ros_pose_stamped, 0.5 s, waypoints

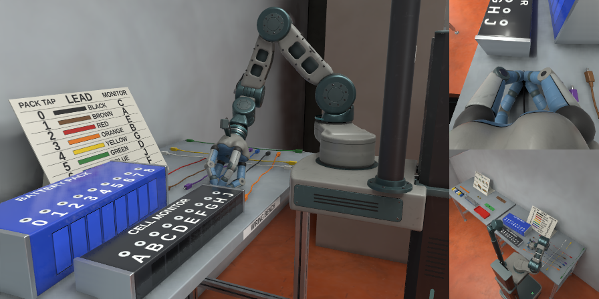R 351 162 28, -7 76 -65, 75 -39 -54, 7, tips 0 -9 156, 8 0 157, 0 17 155, -17 0 155. Base. Camera -119 1043 360, 45 -87 -23, -89 -46 -1
pose: {position: {x: 0.3514, y: 0.1622, z: 0.0280}, orientation: {x: -0.821, y: -0.387, z: -0.142, w: 0.396}}
gripper: {position: 0.0066}
thumb: {thumb_x: 0.0000, thumb_y: -0.0089, thumb_z: 0.1564}
index: {index_x: 0.0077, index_y: 0.0000, index_z: 0.1568}
middle: {middle_x: 0.0000, middle_y: 0.0167, middle_z: 0.1553}
ring: {ring_x: -0.0174, ring_y: 0.0000, ring_z: 0.1548}
base: {forward: 0.0000, left: 0.0000, turn_left: 0.000}

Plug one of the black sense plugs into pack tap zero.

pose: {position: {x: 0.3513, y: 0.1619, z: 0.0529}, orientation: {x: -0.820, y: -0.387, z: -0.142, w: 0.396}}
gripper: {position: 0.0000}
thumb: {thumb_x: 0.0000, thumb_y: 0.0115, thumb_z: 0.1428}
index: {index_x: -0.0236, index_y: 0.0000, index_z: 0.1323}
middle: {middle_x: 0.0000, middle_y: -0.0112, middle_z: 0.1372}
ring: {ring_x: 0.0099, ring_y: 0.0000, ring_z: 0.1371}
base: {forward: -0.0001, left: 0.0000, turn_left: 0.000}
